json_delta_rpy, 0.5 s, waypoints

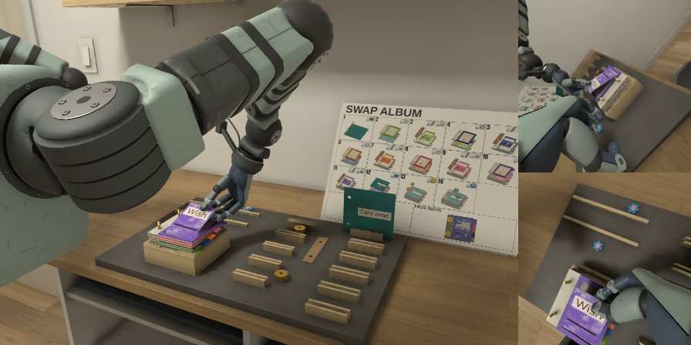R 457 -41 112, -70 53 -47, 55 -1 -84, 0, tips 13 34 104, 19 44 106, 3 44 106, -11 43 102. L 458 139 126, 0 -1 -100, 1 100 -1, 24, tips 13 -14 91, 14 -64 91, 5 -36 62, -8 -34 55. Base. Camera -209 -526 470, 83 45 -33, 47 -88 -3

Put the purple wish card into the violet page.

{"right": {"position": {"x": -1.9, "y": 2.1, "z": -2.1}, "rotation": {"roll": -2.3, "pitch": -0.1, "yaw": 0.0}, "thumb": {"thumb_x": -0.3, "thumb_y": 12.7, "thumb_z": -4.7}, "index": {"index_x": -2.1, "index_y": -9.8, "index_z": -4.0}, "middle": {"middle_x": 0.1, "middle_y": -1.5, "middle_z": -0.6}, "ring": {"ring_x": 0.4, "ring_y": -1.8, "ring_z": -0.8}}, "left": {"position": {"x": -0.2, "y": 0.0, "z": 0.1}, "rotation": {"roll": 0.1, "pitch": 0.0, "yaw": 0.0}, "grip": 0.30, "thumb": {"thumb_x": 0.0, "thumb_y": -0.3, "thumb_z": 0.0}, "middle": {"middle_x": 0.0, "middle_y": -0.7, "middle_z": -0.7}, "ring": {"ring_x": 0.0, "ring_y": 0.4, "ring_z": -0.5}}}
